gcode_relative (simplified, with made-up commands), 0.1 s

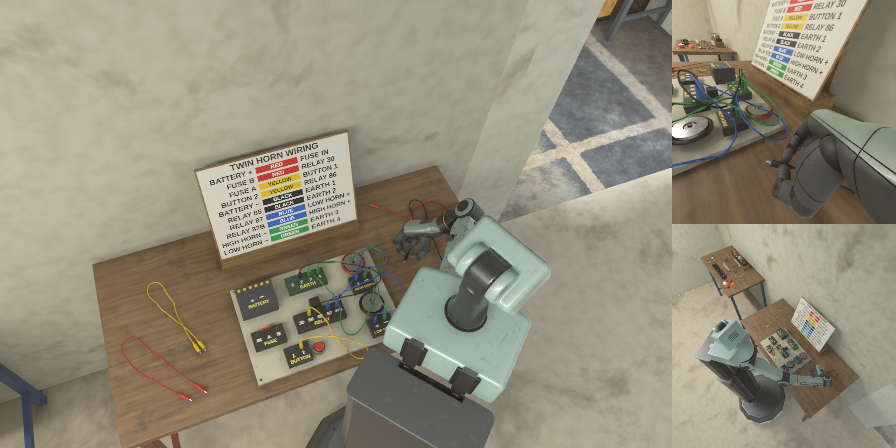R 510 236 37, -48 1 -88, 1 100 0, 0, tips 23 42 128, 25 66 131, 8 53 79, -13 51 71. Base. Camera -411 11 1574, 49 26 -83, 51 -86 3

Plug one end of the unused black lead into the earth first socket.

G91 G1 X2.8 Y0.3 Z7.6 A0.9 B2.3 C-1.3 S0.0
M100 (index) 0.5 -1.1 -0.7
M100 (middle) 0.0 0.5 -1.7
M100 (ring) 0.0 0.0 -1.1
